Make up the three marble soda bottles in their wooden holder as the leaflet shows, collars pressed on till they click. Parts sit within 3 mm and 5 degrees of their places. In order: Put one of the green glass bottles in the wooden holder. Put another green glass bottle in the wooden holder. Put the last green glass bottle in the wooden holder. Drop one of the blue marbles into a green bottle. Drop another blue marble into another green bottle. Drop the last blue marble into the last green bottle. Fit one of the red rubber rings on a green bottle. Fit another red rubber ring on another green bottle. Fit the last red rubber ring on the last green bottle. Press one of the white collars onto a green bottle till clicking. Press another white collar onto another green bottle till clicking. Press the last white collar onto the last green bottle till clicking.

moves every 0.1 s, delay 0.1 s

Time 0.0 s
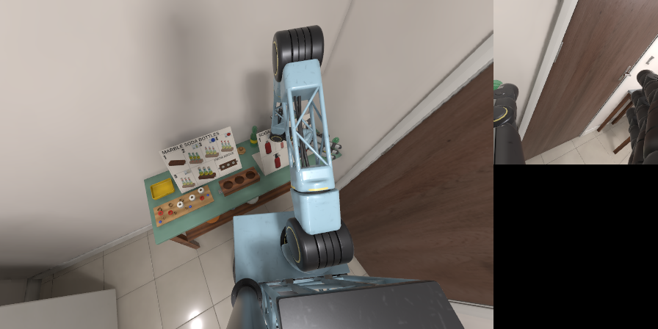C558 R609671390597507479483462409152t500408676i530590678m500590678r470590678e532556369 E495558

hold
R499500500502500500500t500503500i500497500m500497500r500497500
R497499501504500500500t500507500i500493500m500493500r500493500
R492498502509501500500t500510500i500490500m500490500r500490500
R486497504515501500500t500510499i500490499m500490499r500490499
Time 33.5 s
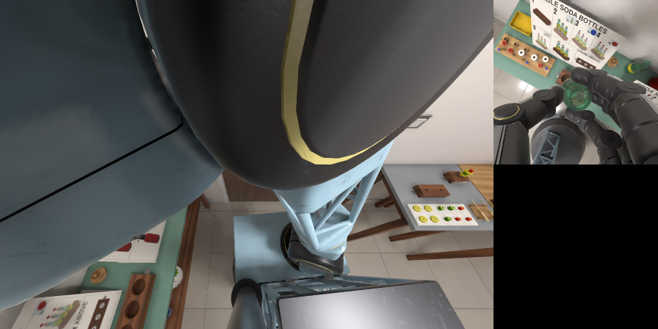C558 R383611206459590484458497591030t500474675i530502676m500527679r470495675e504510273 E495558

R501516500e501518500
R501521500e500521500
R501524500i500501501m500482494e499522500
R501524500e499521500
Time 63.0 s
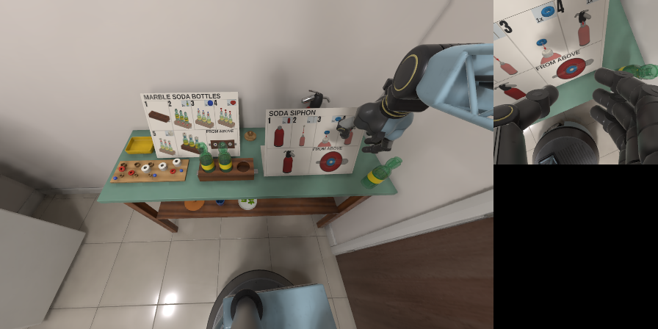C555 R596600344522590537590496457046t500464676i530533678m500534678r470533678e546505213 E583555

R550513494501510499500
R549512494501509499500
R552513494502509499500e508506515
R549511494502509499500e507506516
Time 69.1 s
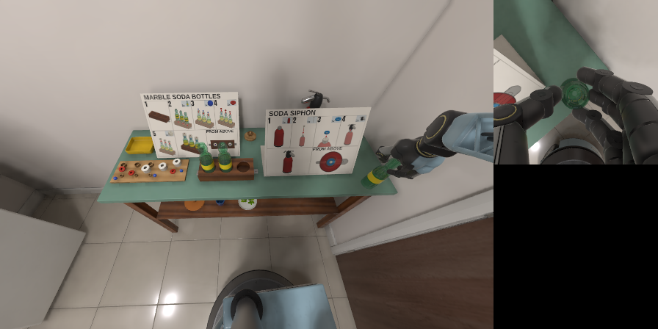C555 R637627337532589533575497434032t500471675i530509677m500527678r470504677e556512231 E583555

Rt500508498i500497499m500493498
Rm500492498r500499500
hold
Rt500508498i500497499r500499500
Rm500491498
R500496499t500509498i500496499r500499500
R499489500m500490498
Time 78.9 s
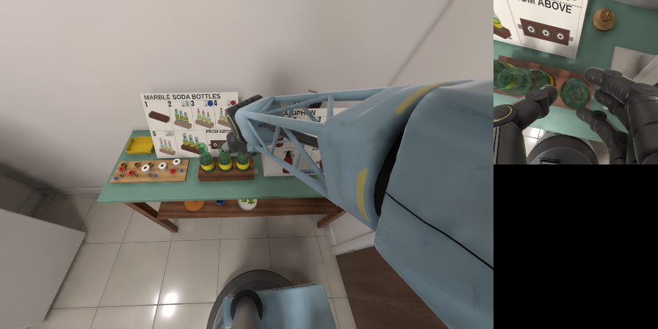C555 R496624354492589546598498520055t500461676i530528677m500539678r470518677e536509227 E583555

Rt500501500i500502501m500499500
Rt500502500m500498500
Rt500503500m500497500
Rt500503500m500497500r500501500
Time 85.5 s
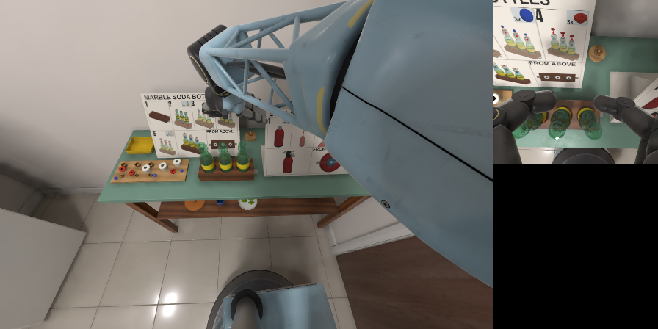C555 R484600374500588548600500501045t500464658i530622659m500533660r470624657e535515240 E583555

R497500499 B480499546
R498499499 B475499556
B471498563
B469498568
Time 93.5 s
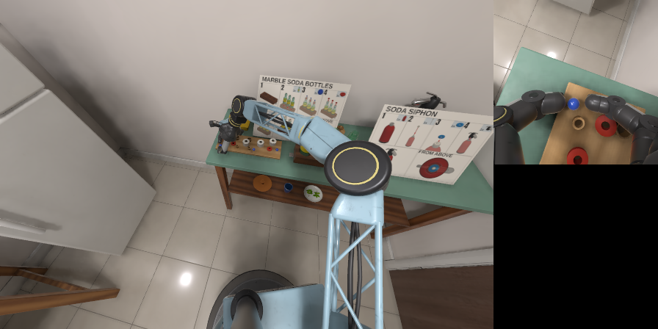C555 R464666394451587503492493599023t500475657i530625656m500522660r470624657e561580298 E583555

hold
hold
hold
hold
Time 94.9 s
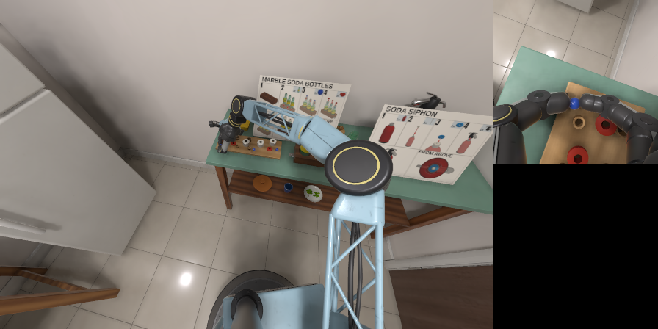C555 R464665394452587503492492599011t500481658i530625657m500515660r470624657e561579298 E583555

Rt500503499i500493506m500495498r500491507
Ri500492506r500492507
Ri500492506r500492506
Ri500492506r500492506
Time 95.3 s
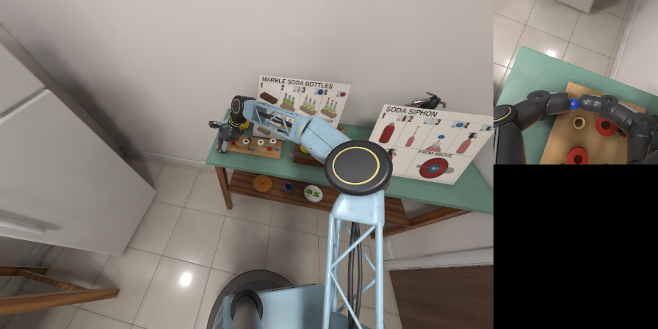C555 R464665394452587503492492599009t500481657i530616664m500514660r470616664e561579298 E583555

Ri500492505m500495498
Rt500503499i500492505r500495503e496495499
Ri500493504r500497502e491489497
Ri500493504r500497502e488487496
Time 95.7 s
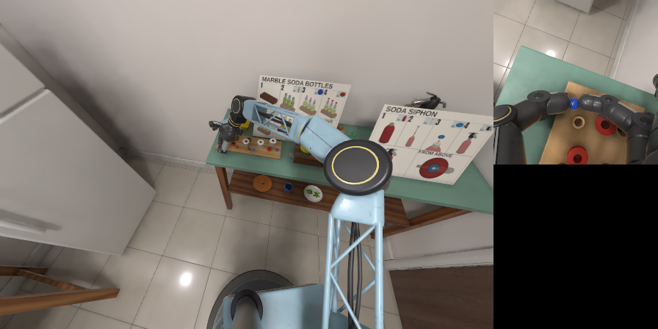C555 R464665394452587504492492599009t500481657i530605671m500514660r470610669e559577297 E583555

Ri500496502m500496498r500496502e488487496
Rt500502499i500500499r500498501e487487496
R500498500i500503498e488489497
R501491500500501500500i500503499r500496502e493490496
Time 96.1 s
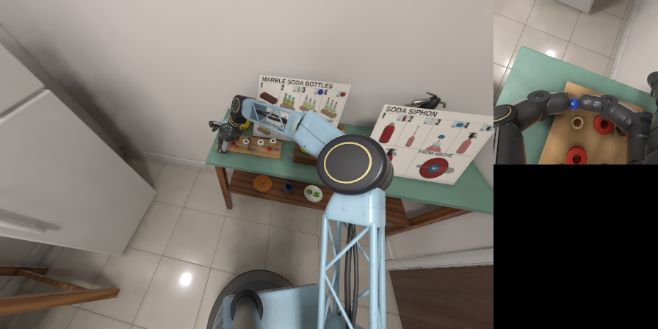C555 R465665394452587503492492599009t500481657i530602672m500514660r470609669e554572296 E583555

R503483499t500503499i500501500e499489494
R510474499500503500500i500499501r500496502
R519467499499506500500r500497501
R530465498499509500500
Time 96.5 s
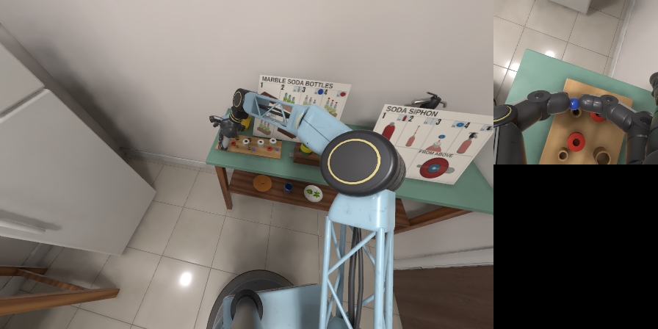C555 R467657394452587505496492600009t500481658i530604672m500514660r470604671e554567293 E583555

R538465498499510500500
R541464497499511501500e517468475
R541464498499512501500i500498501m500495498r500499501e514469474
R541464497499512500500r500498501e507469473
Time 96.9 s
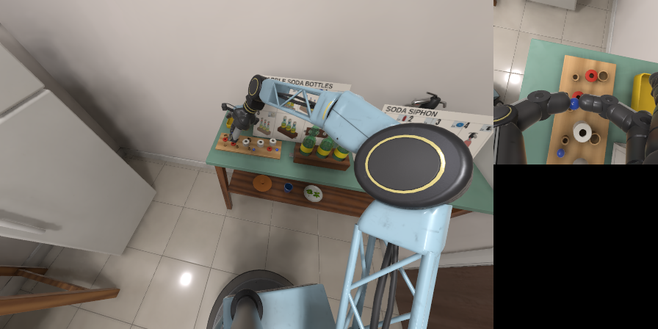C555 R486640393452587513514493599009t500481658i530603672m500514660r470602672e562551281 E583555

R542466498499511499500i500497501e497467472
R540465498499511500500r500498501e492468472
R541464497499512500500e491470473
R544467496499512500500e491473473
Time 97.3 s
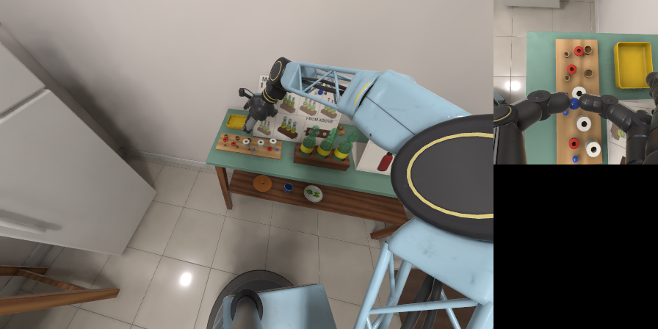C555 R504624392455587520532494595009t500481658i530600674m500514660r470600673e560537268 E583555

R544469495499513500500e493476474
R546474493499514499500e493478474
R548479491499514499500e495479474
R549483488499515500500e493481475
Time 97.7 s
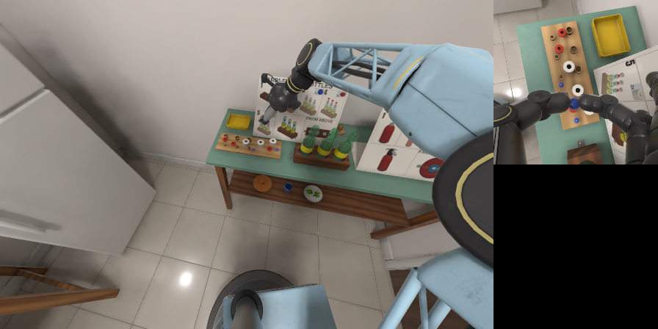C555 R522614390460587527548495587009t500481658i530600673m500514660r470600673e558529259 E583555

R551488487499516500500e494483476
R551493485499516500500e496485477
R551496484499516499500e494486479
R551500483499516499500e495488481
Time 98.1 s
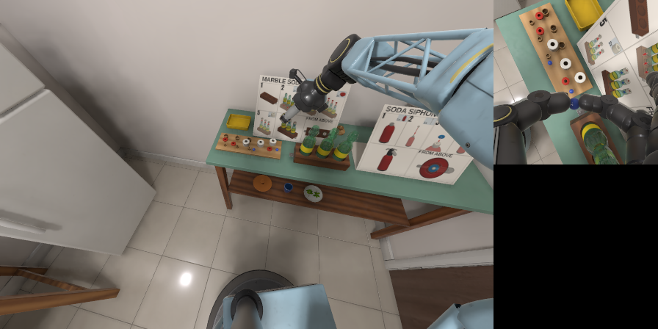C555 R544609384467587536568496573009t500481658i530600673m500514660r470600673e556522249 E583555

R549502483499516500500
R548503483499516500500e499492485
R544503484499515499500e498493488
R534504487499511499500e498495492
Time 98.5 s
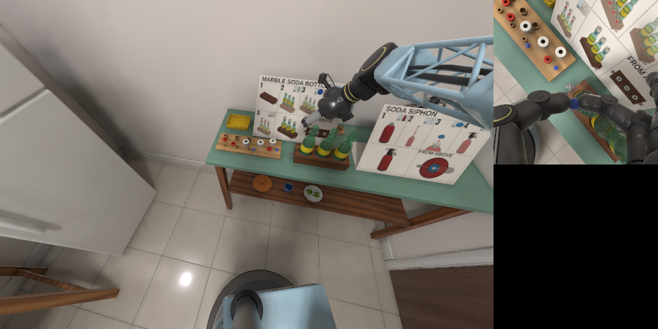C555 R565610377476588541583497555009t500481658i530600673m500514660r470600673e555517241 E583555

R527507491499508499500e497498497
R515511495499505499500
R506512498
R502507499500501500500
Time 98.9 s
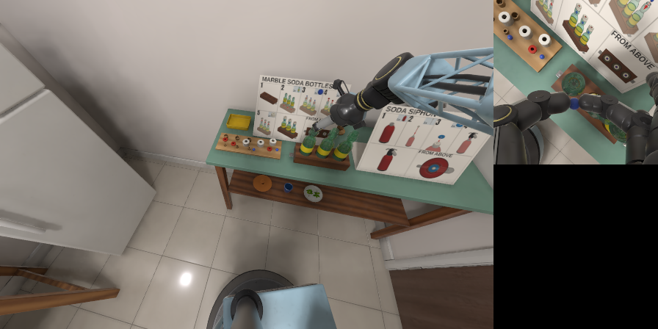C555 R575614373481588543589497546009t500481658i530600673m500514660r470600673e555516239 E583555

R500502500
hold
hold
R497501504
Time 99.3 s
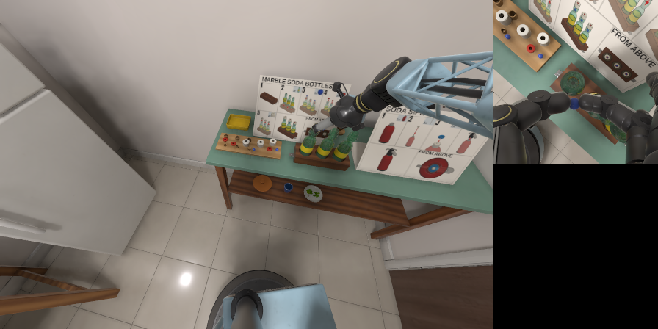C555 R575615373481588543589497545009t500481658i530600673m500514660r470600673e555516239 E583555

R494502509
R493503513
R493502513
R494503510
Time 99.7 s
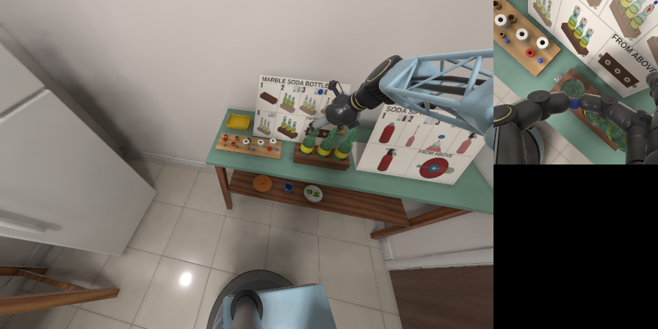C555 R573616378481588543589497546009t500481658i530600673m500514660r470600673e555518243 E583555

R496504507
R498504503
R499504500t500502499m500497499
R500503499t500501500m500499500
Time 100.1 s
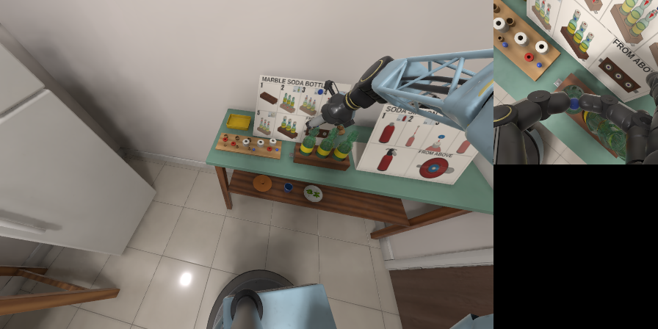C555 R572618380481588543589497545009t500481657i530600673m500514660r470600673e555519245 E583555

Rt500499500m500500499
Rm500501499
Rt500498500m500501500
Rm500501500
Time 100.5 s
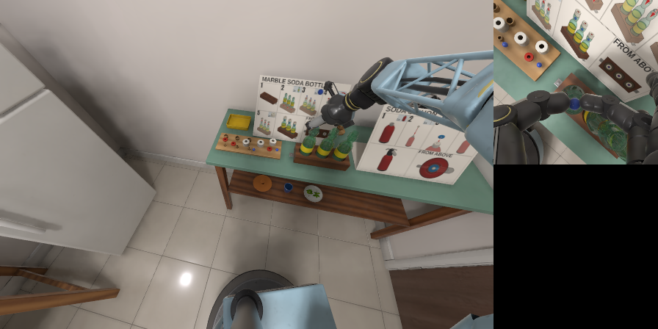C555 R572618380481588543589497545011t500481657i530600673m500515660r470600673e555519245 E583555

Rt500496501m500503500
Rt500491501i500508496m500509500r500508496
Rt500491502i500516490m500510500r500514492
Rt500491502i500518488m500506500r500516490
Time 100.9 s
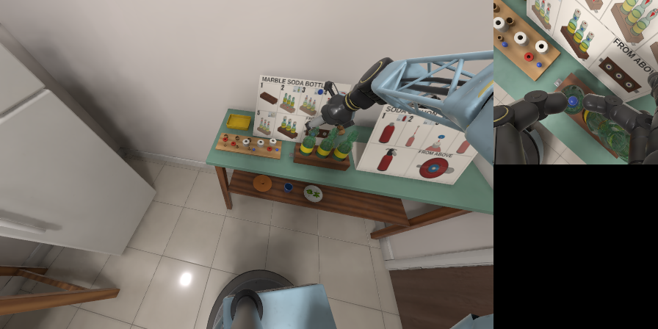C555 R572618380481588543589497545024t500475657i530607670m500522660r470607670e555519245 E583555

Ri500514490m500501500r500514490
Ri500509493r500511492
Rt500496502i500506495r500507494
Rm500499500r500504496
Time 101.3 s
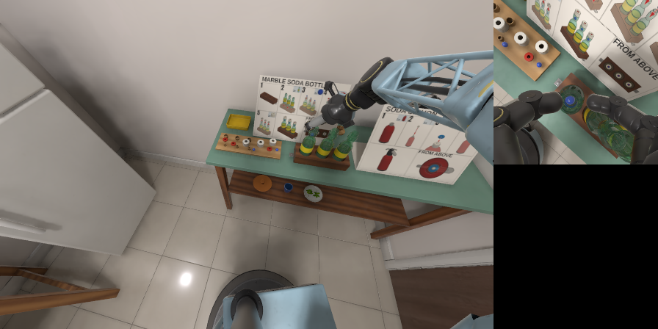C555 R572618380481588543589497545029t500471658i530621660m500524660r470622660e555519245 E583555

Rt500502500
Rt500505499
Ri500501499
Rr500501500
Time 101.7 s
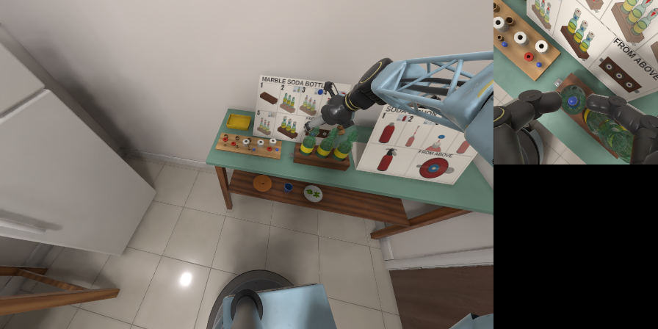C555 R572618380481588543589497545027t500473658i530624657m500523660r470624657e555519245 E583555

Rt500502500
hold
R500499500
R499493500t500501499i500499501m500498499r500499501
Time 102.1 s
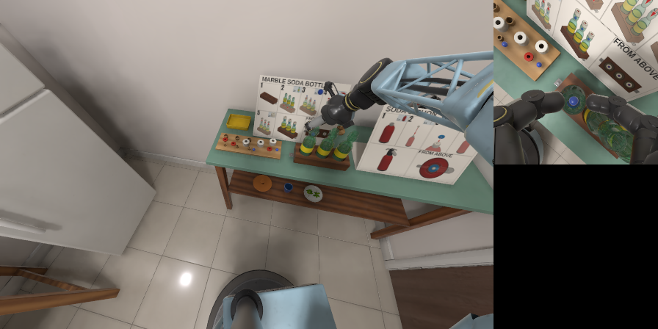C555 R572618380481588543589497545025t500474658i530624657m500523660r470625657e555519245 E583555

R498487500500498500500t500501500i500501500m500499500
R494486500501495499500
R491490502501493499500
R485494503500490500500i500499501
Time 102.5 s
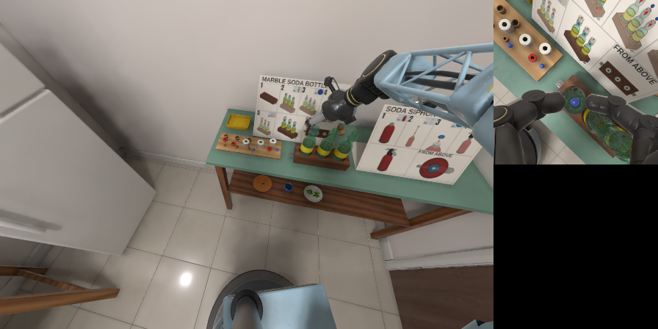C555 R570614380479588543587496550024t500475658i530626656m500522660r470624657e555519244 E583555

R481497504500488500500
R478498504501485500500r500500499
R475497504501483499500
R475498505501482499500r500501498
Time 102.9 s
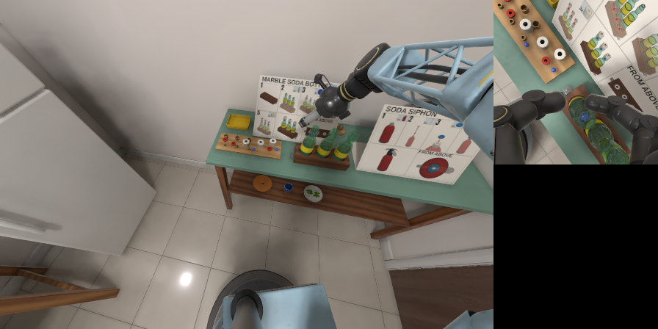C555 R561612382472588539575495566024t500475658i530625657m500522660r470623659e556520246 E583555

R474499505501482500500r500503497
R475501505501482500500r500503497
R474504504501482500500
R473508504501482500500r500503497
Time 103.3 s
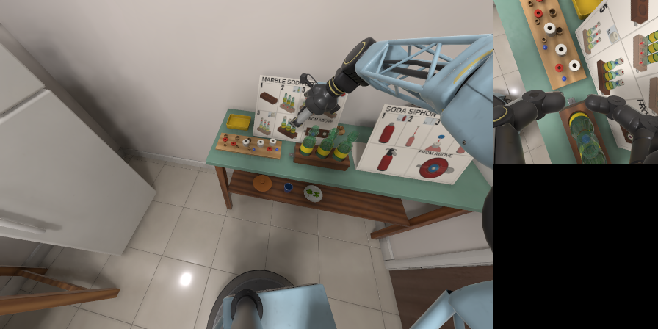C555 R548612384463588530551493586024t500475658i530625657m500522660r470619662e558524252 E583555

R474511504501483500500r500503497e499511516
R473515503501483500500r500506495
R472519503501482499500
R474523502501482499500r500507493
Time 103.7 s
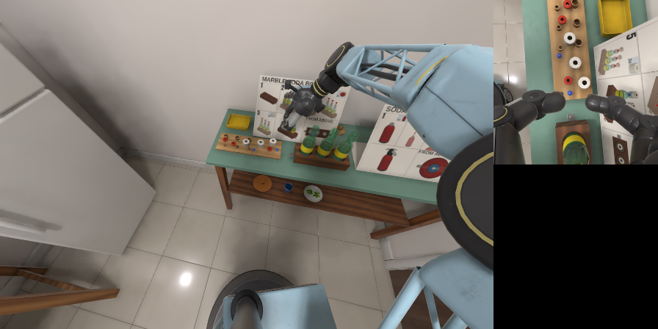C555 R536619386457588520527491596024t500475658i530625657m500522660r470622660e558529260 E583555

R473527502501482500500r500503497
R473530502501483500500r500502498
R473533501501483499500
R473535501501482499500r500504496
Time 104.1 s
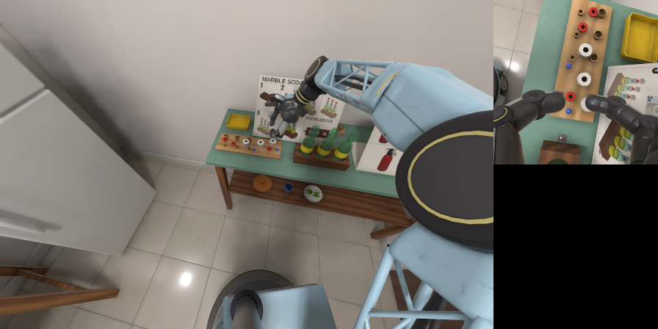C555 R526630386455588511503490599024t500475658i530625657m500522660r470622660e558535267 E583555

R473535501501482499500
R474535501501484500500
R476532500501485500500r500503497
R481527500501487499500
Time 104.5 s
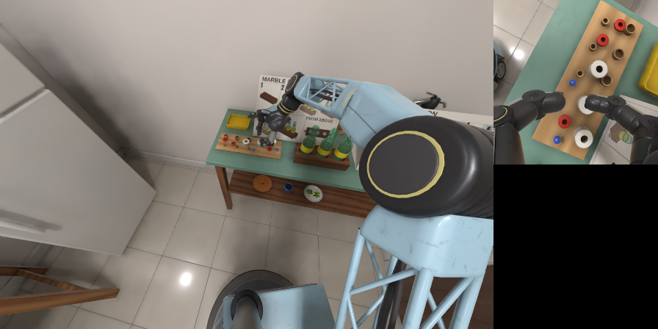C555 R513647387454589499475488596024t500475658i530625657m500522660r470621660e556547279 E583555

R484522500501490499500
R490517500501494500500r500503497
R496514500
R498508500500499500500
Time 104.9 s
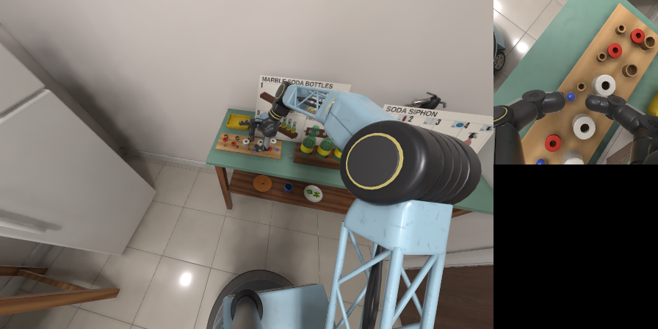C555 R508656387455589495465488593024t500475658i530625657m500522660r470620661e555553283 E583555

Rr500503497
hold
hold
R500501499r500503497
R500503499
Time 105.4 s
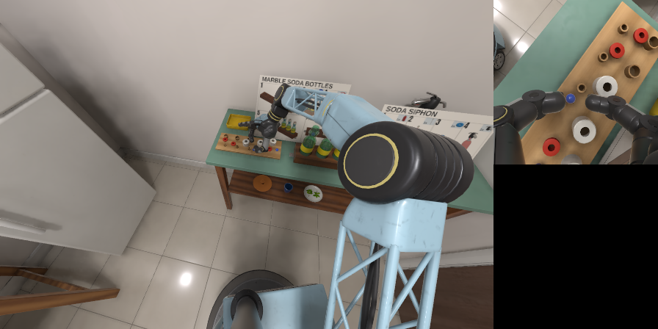C555 R508656387455589494464488592024t500475658i530625657m500522660r470619662e555553284 E583555

R500505500r500503497
R500505500r500503497
R500505500
R500505500
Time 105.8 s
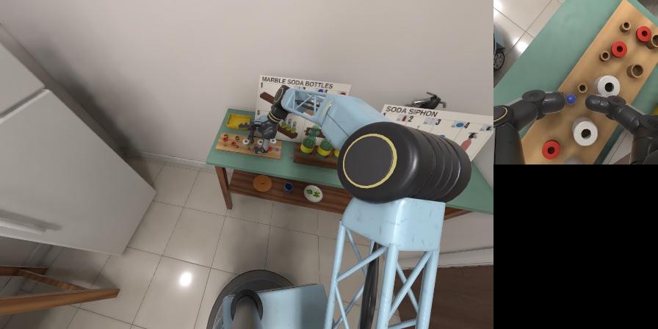C555 R508658387455589494464488593024t500475658i530625657m500522660r470617664e555554284 E583555

R500506500
R500505499r500506495
R500505499
R500505500
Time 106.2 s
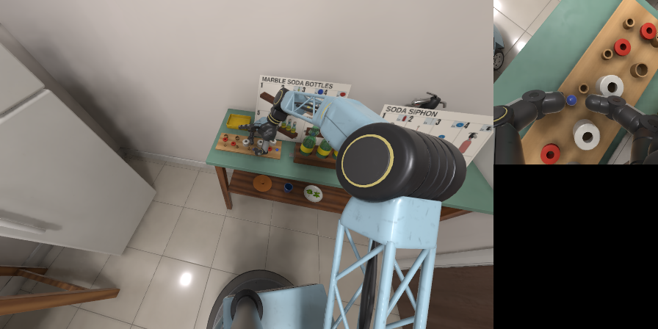C555 R508661387455589494464488593024t500475658i530625657m500522660r470617664e555555285 E583555

R500505500r500505496e497501501
R500505500r500505496
R499505500r500505496
R500506500r500504496
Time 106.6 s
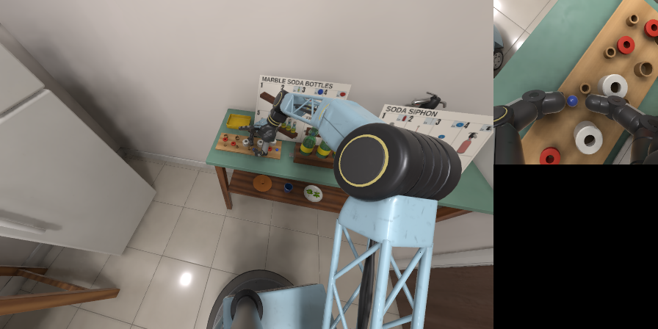C555 R508663387455589494464488593024t500475658i530625657m500522660r470622660e555556286 E583555

R500505499
R500505499r500503497
R500500500
R500499500m500500501r500505496
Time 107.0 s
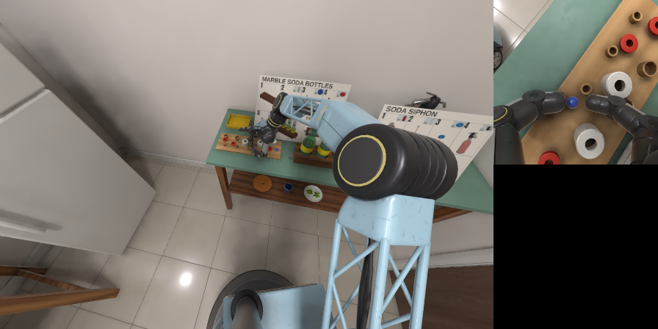C555 R508665387455589495464488593023t500475658i530625657m500522660r470622660e555556286 E583555

hold
Rr500502498
R500500499
hold
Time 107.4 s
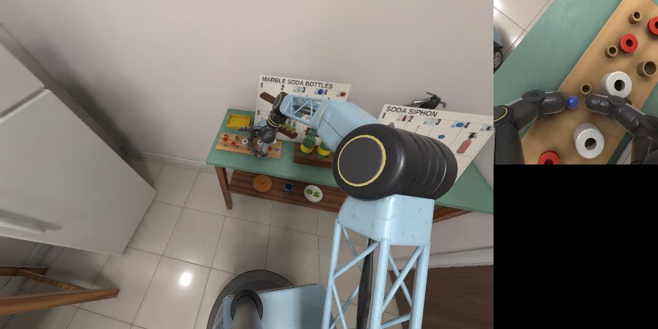C555 R508665387455589494464488593024t500475658i530625657m500522660r470625657e555556286 E583555

Rt500502500m500498500
Rt500505500m500495500
hold
Rt500504500m500494500
Rt500503500m500501500
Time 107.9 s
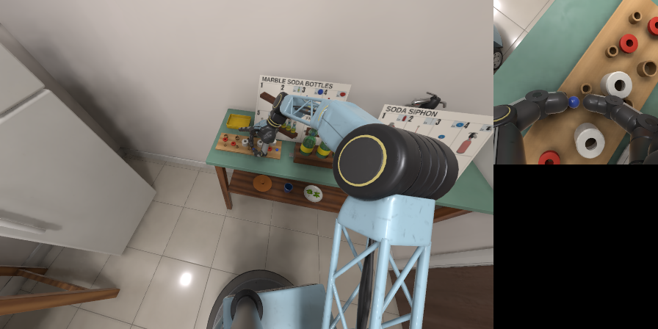C555 R508665387455589494464488593015t500480658i530625657m500518660r470625657e555556286 E583555

Rt500503500m500503500
Rt500503500
Rt500504499
Rt500504499
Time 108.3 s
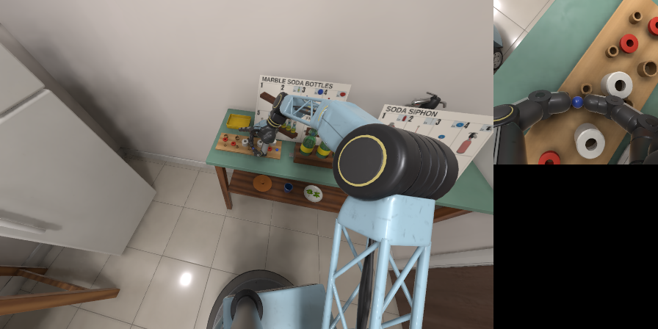C555 R508665387455589494464488593014t500483658i530625657m500520660r470625657e555556286 E583555

Rt500504499
Rt500503500
Rt500503500
Rt500503500
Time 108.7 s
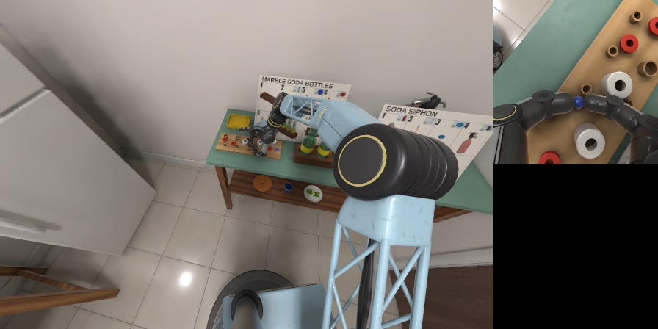C555 R508665387455589494464488593011t500486658i530625657m500520660r470625657e555556286 E583555

Rt500500501
Rt500499499i500499501m500497499r500498501
Rt500500498i500495504m500495498r500493506
Ri500492506r500493506
